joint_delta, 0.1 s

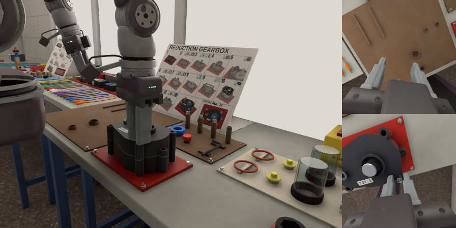R joints 13 3 33 131 0 12 -7, 280 -238 979, 0 0 -100, -10 -99 0, 21. L joints 9 -6 35 120 34 22 -76, 374 192 1047, 25 -17 -95, -59 -80 -1, 57. Torso joints 771. Base. Camera 13 -607 1168, 66 69 -30, 73 -69 3

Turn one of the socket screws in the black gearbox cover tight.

R501500502499503500225500 B500500500
